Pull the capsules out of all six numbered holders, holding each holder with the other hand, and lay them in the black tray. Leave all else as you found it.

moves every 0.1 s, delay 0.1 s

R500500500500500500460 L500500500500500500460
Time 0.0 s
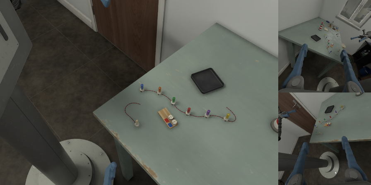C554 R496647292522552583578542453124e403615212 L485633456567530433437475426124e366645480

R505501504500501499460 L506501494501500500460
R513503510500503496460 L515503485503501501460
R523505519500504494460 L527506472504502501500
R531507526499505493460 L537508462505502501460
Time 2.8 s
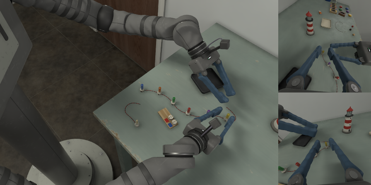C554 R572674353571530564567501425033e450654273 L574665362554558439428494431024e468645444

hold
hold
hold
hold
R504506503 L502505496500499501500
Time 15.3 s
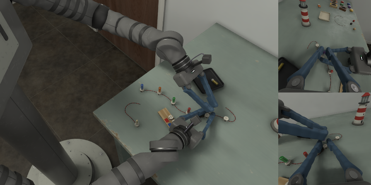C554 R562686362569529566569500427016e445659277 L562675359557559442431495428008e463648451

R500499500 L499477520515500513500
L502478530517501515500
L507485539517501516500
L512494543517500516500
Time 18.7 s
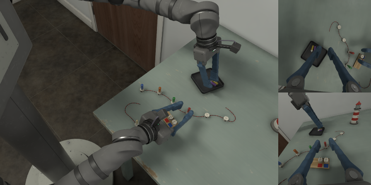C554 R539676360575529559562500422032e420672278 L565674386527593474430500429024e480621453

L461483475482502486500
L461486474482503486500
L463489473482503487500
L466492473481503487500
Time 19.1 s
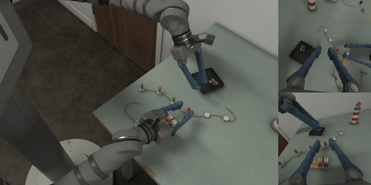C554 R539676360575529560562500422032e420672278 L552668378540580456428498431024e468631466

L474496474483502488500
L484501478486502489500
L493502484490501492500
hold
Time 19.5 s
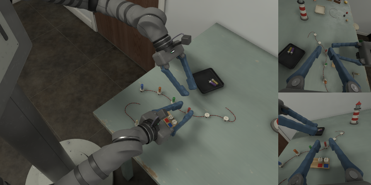C554 R539676360575529559562500422032e420672278 L542666370549564441426495433024e455642470

hold
hold
L500501500
hold
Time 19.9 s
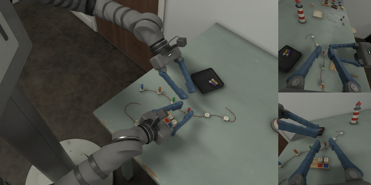C554 R539676360575529559562500422032e420672278 L542666368551559437425495434024e453645469

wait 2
R503506503500499500500 L502506496499500500500
R508512507500498500500 L504512493499500499500
R513521511500497500500 L506520488498500498500
R515524512500497500500 L508525487
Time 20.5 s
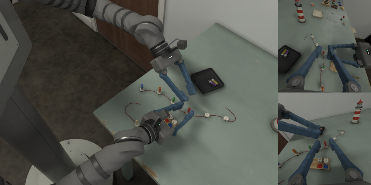C554 R541678361574529560563500422032e421672278 L542669367552558437425495434024e453646468

R513522510 L507527487498501498500
R509517507500498500500 L506526490
R504509504 L504522493498500499500
L502516496
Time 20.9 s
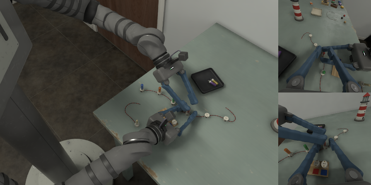C554 R545685365572529563565500424032e427670279 L545678363552556435424495435024e452650463

L501509498499500499500
R500500500
hold
hold
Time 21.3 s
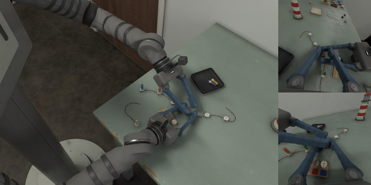C554 R545686365572529563566500424032e427670279 L545681362553554435424495435024e450652462

R500500500500500500479 L500500500500500500483
hold
hold
hold
hold
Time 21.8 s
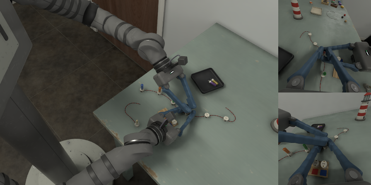C554 R545686365572529563566500424016e427670279 L545681362553554435424495435008e450652462

hold
L500500500500500500497
hold
hold
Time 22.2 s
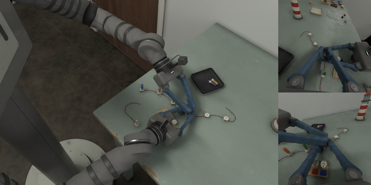C554 R545686365572529563566500424016e427670279 L545681362552554435424495435008e450652462

L500498500
L500496500
L500494500
L500492500
L500486500
L500482500
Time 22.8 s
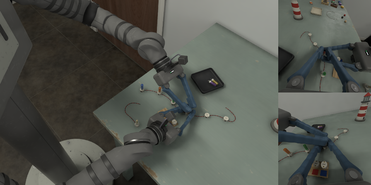C554 R545685365572529563566500424016e427670279 L545680362552555435424495435008e451652462

L500483500
hold
hold
hold
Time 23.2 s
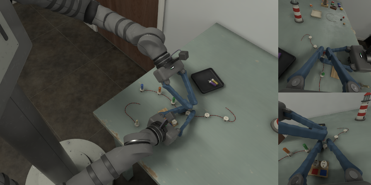C554 R545686365572529563566500424016e427670279 L545675362553554435424495435008e452650463

hold
R500499501500500500516 L501493502506500505500
L504486505512500509500
L511480515517500513500
R500499500 L517482524519500514500
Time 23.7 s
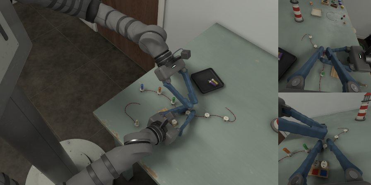C554 R545686365572529563566500424016e428670279 L545673362550560438425495435008e456647463

L522489533520500515500
L525498536520500515500
L526507537520500515500
R500499499 L525513536519500514500
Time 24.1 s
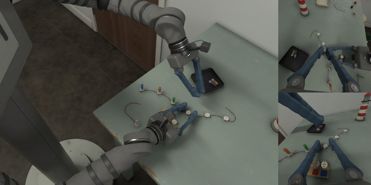C554 R545686365572529563565500424032e427670279 L552669372539579453425498434008e470632462

R497490499500498500500 L523520534519501514500
R492479500500496500500 L521525532520500514500
R482470504500494500500 L517529526520500514500
R472467509500494500500 L513529521519500513500
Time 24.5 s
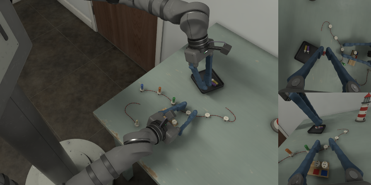C554 R544683365571529564567500425032e428669278 L560675383524593472425500434008e480620454

R465474514500494500500 L508526514517500511500
R463483516500494500500e489502491 L504520508513500509500
R469495514500494500500 L501511503509500505500
R477502511 L500505501
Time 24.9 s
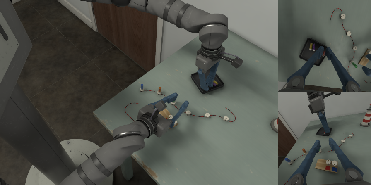C554 R534673369567529568571500430032e425669275 L564684389510599491425502434008e487614440

R487503507500497500500
hold
hold
R500501500
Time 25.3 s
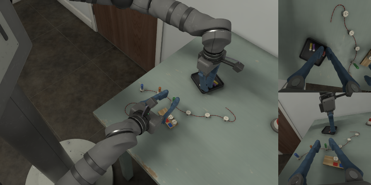C554 R528674372564529571574500433032e423670273 L564685389509600496425504435008e488613437

hold
hold
hold
L500500501500500500516
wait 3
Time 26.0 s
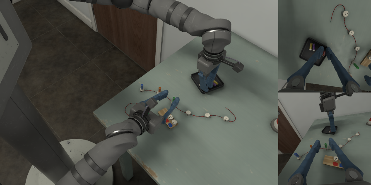C554 R528674372564529571574500433032e423669273 L564685389509600496424504435008e488613437

hold
hold
L500499499499500499500
L498492498494499495500e492510521
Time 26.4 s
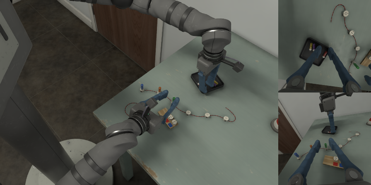C554 R528674372564529571574500433032e423669273 L564685389509600496424504435024e488613437

L494483498488498491500
L485474497483497487500
L476469496482497485500
L467469494481497485500
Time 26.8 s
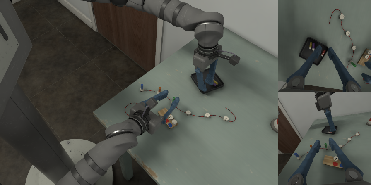C554 R528674372564529571574500433032e423669273 L562681389517597486426503433024e484617448

L461472494481497485500
L458476494481497485500
L457479493481497485500
L456482492481497485500
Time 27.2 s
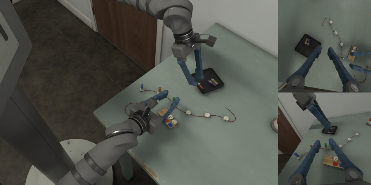C554 R528674372564529571574500433032e423669273 L550671387535587467429502429024e469626468

L456484491481497485500
L458487489481498485500e442528527
L463490488481498486500
L473495487484498488500
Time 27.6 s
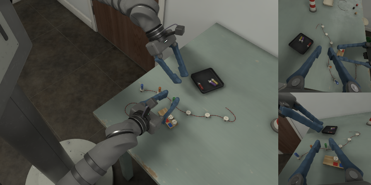C554 R528674372564529571574500433032e423669273 L536665384551571451432499427024e451634481

L484500488487498490500
L493502491
hold
hold
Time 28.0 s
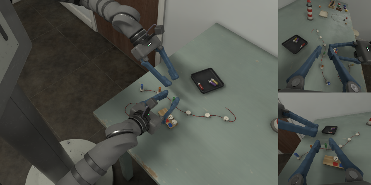C554 R528674372564529571574500433032e423669273 L528664381560556442433495426024e438642483

hold
hold
hold
R503507503499500501500 L502507496
R506515507499500502500 L505514492
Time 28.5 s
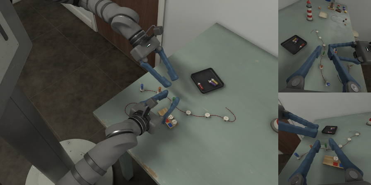C554 R528674372564529571574500433032e423669273 L528664380560555442433495426024e438643483

R510525511498500502500 L508523488
R512529513498500502500 L510528486
R510526511498500502500 L509530487
R507520508498500502500 L508530489
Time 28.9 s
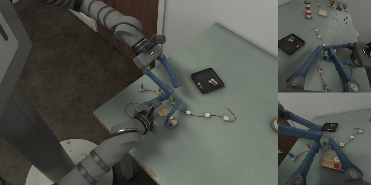C554 R531682375563532570574500433032e425670276 L531672376560555442433495426024e439646479

R504511504 L505524492
L503518495
L502510498
hold
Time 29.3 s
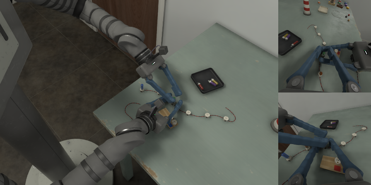C554 R533686377563534570574500433032e427670279 L533680374560555442433495426024e438651474

L500501500
hold
hold
R500500500500500500479 L500500500499500499483
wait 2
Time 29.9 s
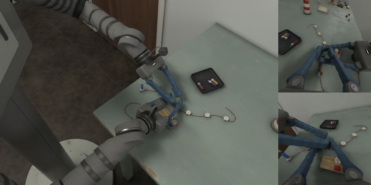C554 R533686377563534570574500433032e427670279 L533681374560555442433495426024e438651474

L500500500500500500500
hold
L500500500
hold
L500500500500500500497
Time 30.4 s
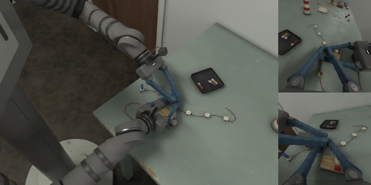C554 R533686377563534570574500433016e427670279 L533681374561554441433495426008e437652474

hold
hold
L500498500
L500496500
L500494500
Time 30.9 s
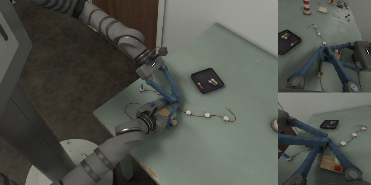C554 R533686377563534570574500433016e427670279 L533681374561554441433495426008e437652474

L500491500
R500502500 L500486500
L500481500
L500485500
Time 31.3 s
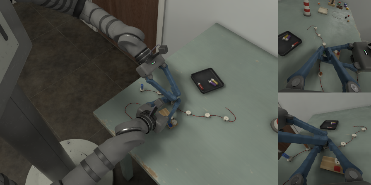C554 R533686377563534570574500433016e427670279 L533677373561554441433495426008e438651474

hold
hold
hold
R500499500500500500516 L505491504506500506500
L512483509511500511500
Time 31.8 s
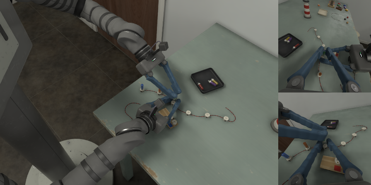C554 R533686377563534570574500433016e427670279 L533675373561554441433495426008e439650474

R500499500 L526478519516500515500
R500499500 L537484527517500517500
L547491534518501517500
L550499535517501517500
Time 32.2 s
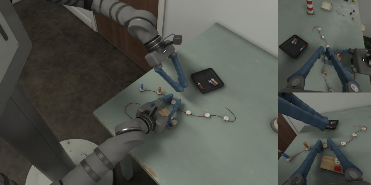C554 R533686377563534570574500433029e427670279 L540669378552570451434497425008e454639474

L551506536517501517500
R500498500 L550511535517500517500
R497489499501500499500 L550516535518500516500
R493479500502501498500 L547521534518500516500
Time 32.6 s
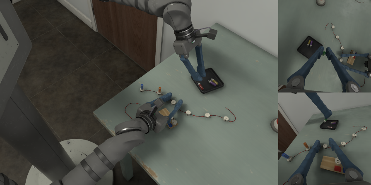C554 R533686377563534570574500433032e427670279 L557670390536587466433498425008e471625466

R483471503503501497500 L541526530517500515500
R474469508503501498500 L533529526517499515500
R466474513503501497500 L523528518515499512500
R464482517503501497500e455518532 L513525512513500510500
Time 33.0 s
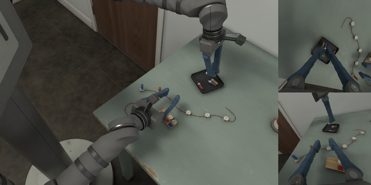C554 R528678378564531570574500432032e423671280 L572678401518597484433500426008e485614447

R468493516503501498500e451517539 L506517506509500506500
R476500512502501498500e458513535 L502510503
R487504506
hold
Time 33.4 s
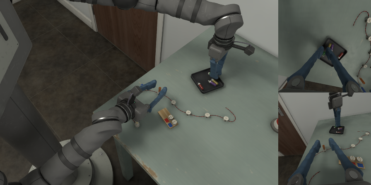C554 R517673383566527570573500431032e408677290 L575685403508599495433502426008e490610430

R498501501
R499500500501500500500
hold
hold
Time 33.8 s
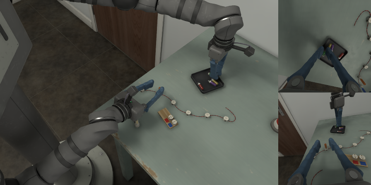C554 R516674384566526570573500431032e406677292 L576685404509600496433503426008e490610430

hold
L500500500500500500516
hold
hold
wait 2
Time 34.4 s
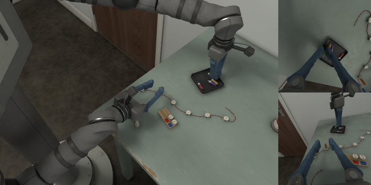C554 R516674384566526570573500431032e406677292 L575685404509600496433503426012e490610430

hold
L499498499498500498500
L494490498494500495500
L489482498491500491500
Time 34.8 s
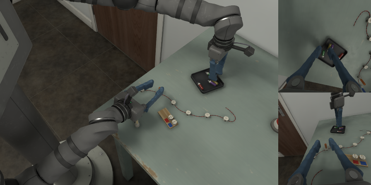C554 R516674383566526570573500431032e406677292 L575685403510599495433503426024e490610430

L478476498488500489500
L467474496486500488500
L455475494485501488500e455525574
L446476493484501486500e447528570
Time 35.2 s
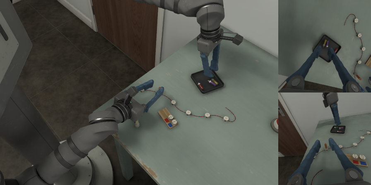C554 R516674384566526570573500431032e406677292 L568677402523596482434502425024e483615453

L439477491483501485500
L435479491482501485500
L433481490482501485500
L432484489482501485500
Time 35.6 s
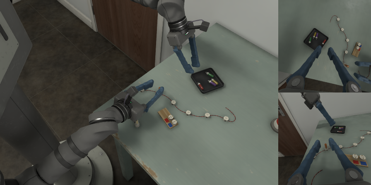C554 R516674384566526570573500431032e406677292 L548670400539585465433500426024e464624476

L432486488482501485500
L436488487481501484500
L443491486482501485500
L457496485484501487500
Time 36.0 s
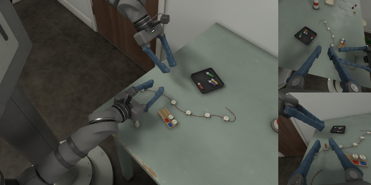C554 R516674384566526570573500431032e406677292 L526665396553568449433497426024e440629492

L472499486488501490500
L486501490
L494501495496501497500
hold
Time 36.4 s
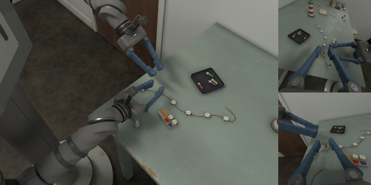C554 R516674384566526570573500431032e406677292 L516664392559555441432495427024e426631496

hold
hold
R501501501 L501501499
R503507503499500501500e499501510 L503507496
R506515507498501502500e498501519 L506514492
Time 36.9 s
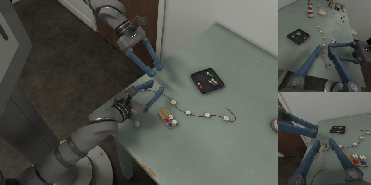C554 R516674384566526570573500431032e406677292 L516665392559554440431495428024e425631496

R510525510497501503500e500501522 L509522488
R512530512497501503500 L510528486501501500500
R511527510497501502500 L509530486
R508520508498501502500 L508530488
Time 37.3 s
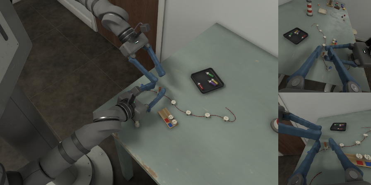C554 R519681386566529569572500431032e406678298 L518671389559554440431495428024e427637492

R504511504 L505524492
R502505502 L503519495
R501501500499500500500 L501511498
R500500500
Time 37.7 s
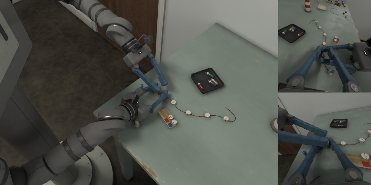C554 R521686389566531568572500430032e407677300 L521680385558554440430495428024e427643488

hold
hold
R500500500500500500479 L500499500500500500483
hold
